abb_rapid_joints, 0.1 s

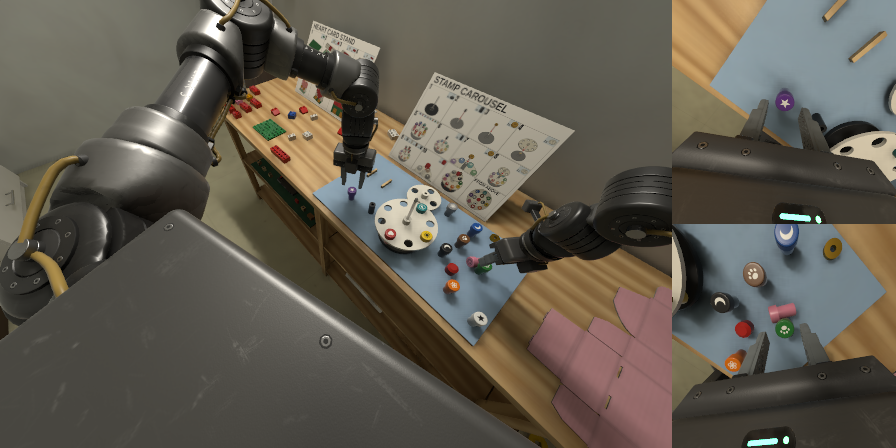R joints 105 25 -123 111 -53 -4 -45, 519 -166 86, 16 12 -98, 61 -79 0, 44. L joints 105 28 -125 93 -62 12 -11, 561 265 87, 0 0 -100, 26 -97 0, 43. Torso joints 674. Camera 110 39 597, 47 30 -83, 54 -84 0
T_ROB_R: MoveAbsJ [105.4,25.2,-122.8,111.0,-53.0,-4.0,-44.6], vmax, fine, tool0;
T_ROB_R: g_MoveTo 43.9;
T_ROB_L: MoveAbsJ [105.2,28.2,-125.0,93.1,-61.8,11.8,-11.3], vmax, fine, tool0;
T_ROB_L: g_MoveTo 43.0;
Set_torso [673.8];

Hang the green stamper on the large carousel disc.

T_ROB_R: MoveAbsJ [103.8,24.9,-123.2,110.1,-52.3,-5.2,-45.3], vmax, fine, tool0;
